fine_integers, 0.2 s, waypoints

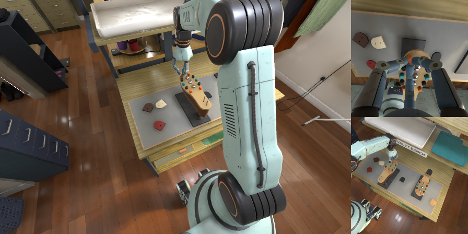R 558 -94 203, 0 -1 -100, -43 -90 1, 10, tips 0 -13 147, 12 7 146, -11 7 147. Base. Camera 37 181 661, 49 -22 -84, -41 -91 0
55795,-9439,20310,30579,-6848,6,1000,0,-1260,14665,1222,688,14647,-1052,653,14685,0,0,0

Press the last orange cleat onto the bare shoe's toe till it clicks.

55782,-9437,20289,30578,-6848,5,71,0,-760,14665,822,488,14647,-552,353,14685,-16,-4,1
